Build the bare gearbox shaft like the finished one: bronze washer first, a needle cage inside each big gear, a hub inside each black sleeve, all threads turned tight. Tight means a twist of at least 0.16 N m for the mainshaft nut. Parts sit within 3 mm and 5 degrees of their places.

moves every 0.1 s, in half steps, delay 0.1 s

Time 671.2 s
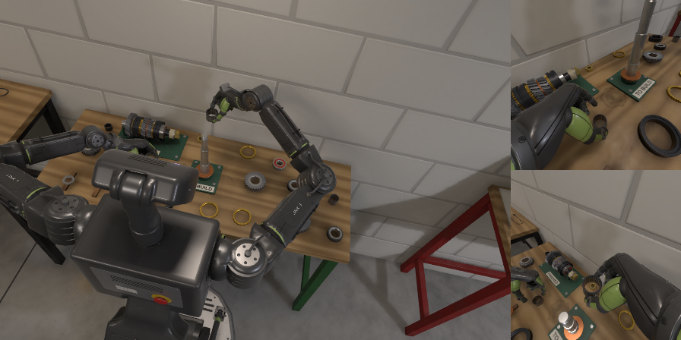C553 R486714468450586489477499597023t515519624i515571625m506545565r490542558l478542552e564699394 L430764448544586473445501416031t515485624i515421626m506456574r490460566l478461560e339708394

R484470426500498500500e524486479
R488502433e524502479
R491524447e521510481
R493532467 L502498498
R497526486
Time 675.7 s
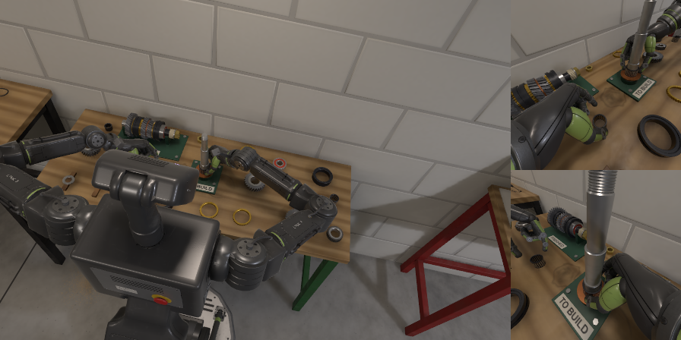C553 R481766449450585487475500597023t515519624i515571625m506545565r490542558l478542552e571724382 L430764448544586473445501416031t515485624i515421626m506456574r490460566l478461560e339708394

hold
hold
Rt500504500i500497500
Rt499500500i500499500
Rt500498500i500502500
Rt500496500i500504500
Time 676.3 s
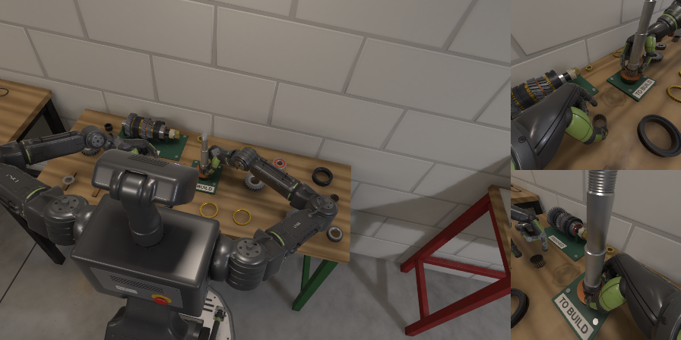C553 R482766449450585487475500597024t515519625i515572625m506545565r490542558l478542552e571723383 L430764448544586473445501416031t515485624i515421626m506456574r490460566l478461560e339708394

Rt500495500i500506500m500499502r500500502l500500502
Rt500497500i500505500m500499505r500499504l500498504
Rm500500506r500500504l500499503
Rm500500506r500500504l501498503
Ri500501500m500500504r500500502l501499503
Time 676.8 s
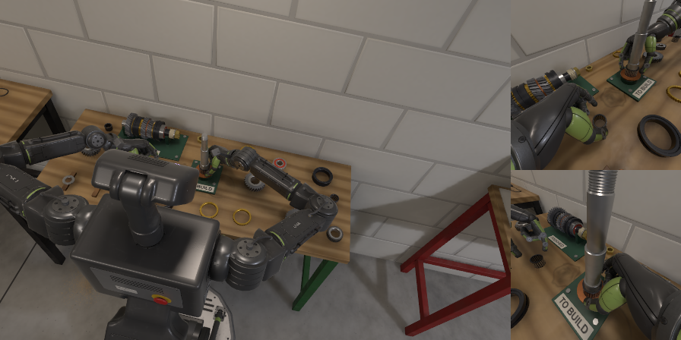C553 R482766449450585487475500597032t515514625i515578625m506544569r490541561l478540555e571723383 L430764448544586473445501416031t515485624i515421626m506456574r490460566l478461560e339708394

Rr500500502l501499503
Rm500500501r500500502
Rm500500501
Rl500500501
R508494500r500499501
R521484504
R540472508
